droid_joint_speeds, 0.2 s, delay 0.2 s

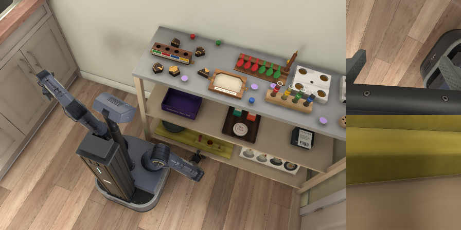R joints 81 114 33 59 100 60 -33, 473 -439 42, 96 -27 -9, -25 -95 19, 110. L joints 53 -14 -12 85 -11 91 136, 131 539 673, 0 0 -100, 39 -92 0, 110. Torso joints 12. Base. Camera -474 -479 2045, 48 18 -86, 37 -93 1

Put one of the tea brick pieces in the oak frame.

[-0.02, -0.06, -0.01, -0.11, -0.04, -0.04, 0.17, 0.00, 0.00, 0.00, 0.00, 0.00, 0.00, 0.00, 0.00, 0.00, 0.000, 0.000, 0.000, 0.00]
